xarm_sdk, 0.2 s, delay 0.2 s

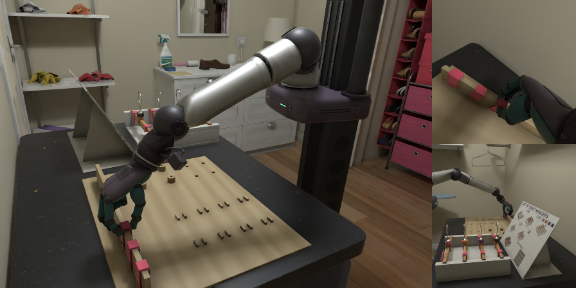R 668 406 809, 0 0 -100, 98 22 0, 15, tips 15 31 124, 24 60 125, 6 60 126, -10 41 58, -22 41 52. Base. Camera 649 987 1223, -27 -89 -37, -96 28 3
arm.set_servo_cartesian([667.7, 406.4, 809.0, 179.8, -0.1, 102.7])
arm.set_gripper_position(129)
arm.move_thumb(14.9, 30.9, 124.1)
arm.move_index(23.9, 60.5, 125.2)
arm.move_middle(5.9, 60.4, 125.7)
arm.move_ring(-9.9, 40.9, 57.6)
arm.move_little(-21.5, 40.9, 52.2)
base.move(0.0, 0.0, 0.0)

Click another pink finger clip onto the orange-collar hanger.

arm.set_servo_cartesian([665.7, 402.6, 890.8, 179.9, -0.1, 102.7])
arm.set_gripper_position(4)
arm.move_thumb(16.2, 47.4, 119.1)
arm.move_index(22.5, 52.3, 122.5)
arm.move_middle(5.5, 50.3, 121.6)
arm.move_ring(-9.8, 43.5, 55.4)
arm.move_little(-21.5, 41.7, 50.5)
